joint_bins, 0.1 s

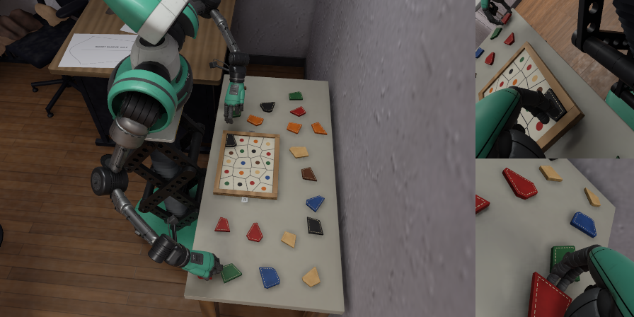R joints -30 16 56 110 62 -76 -49, 224 -529 23, 0 0 -100, 99 11 0, 46, tips 15 16 124, 24 77 125, 6 77 126, -10 40 61, -21 39 55. L joints 40 72 -68 138 80 -54 -42, 244 117 80, 5 5 -100, 13 99 5, 76, tips 15 -2 124, 24 -92 125, 6 -92 125, -10 -40 65, -22 -40 57. Torso joints 349. Base. Camera 372 -967 1196, -6 60 -79, 100 10 0

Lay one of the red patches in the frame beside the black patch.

126 127 127 136 132 124 126 84 128 128 128 128 128 128 128 128 128 128 128 128 128 128 128 125 141 130 121 150 126 91 200 128 128 128 128 128 128 128 128 128 128 128 128 128 128 129 128 128 128 128
